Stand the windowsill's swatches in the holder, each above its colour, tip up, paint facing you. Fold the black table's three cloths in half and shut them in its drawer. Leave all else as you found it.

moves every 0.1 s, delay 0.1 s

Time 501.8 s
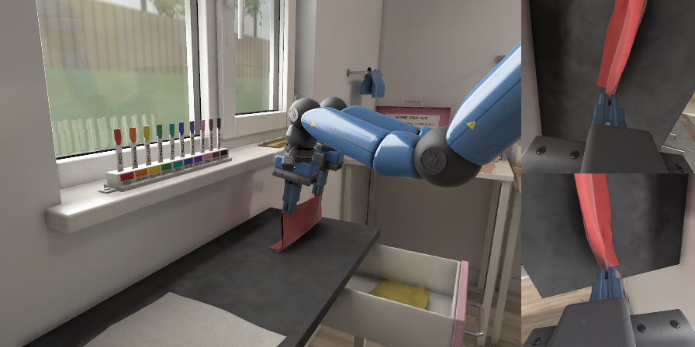C513 R538570496487599508415484550002e617530460 L515570457486599508585516450002e572524390

R513509493500500501500 L513509493500500501500
R513509493500500501500 L512510493500500501500
R512510494501500501500 L511510494501500501500
R511511494501500501500 L511511493501500501500
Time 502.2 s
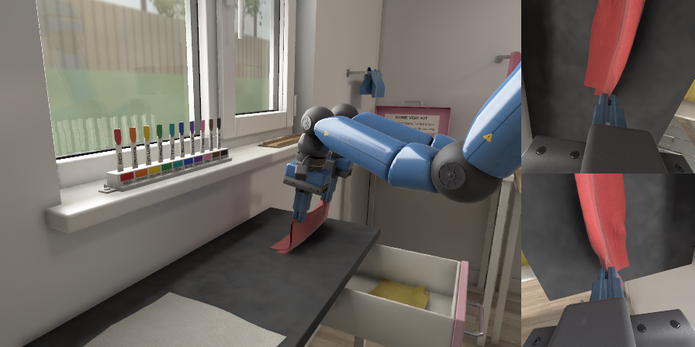C513 R543574493485598509415483549002e624533457 L521574454485598509585518451002e577529385

R511512493501500501500 L511512493
R511512493501500501500 L510512494501500501500
R510512494501500502500 L510511494501500502500
R510511494 L511512493
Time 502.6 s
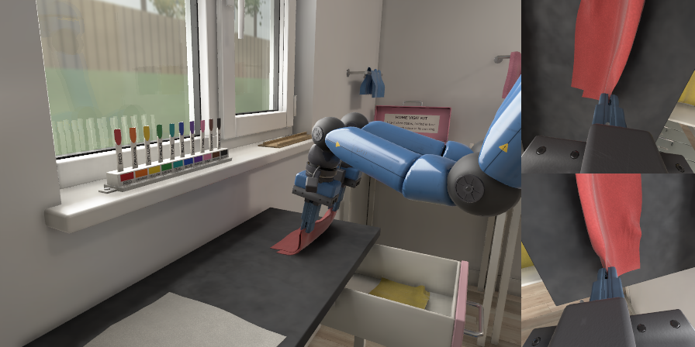C513 R548580490483598510415480549002e631536454 L525580451483598510585520451002e582532381

R511512494500500501500 L511511494501501501500
R511512494500500501500 L511512494501501501500
R510511494501500502500 L511512494
R510511494 L510511494500500501500
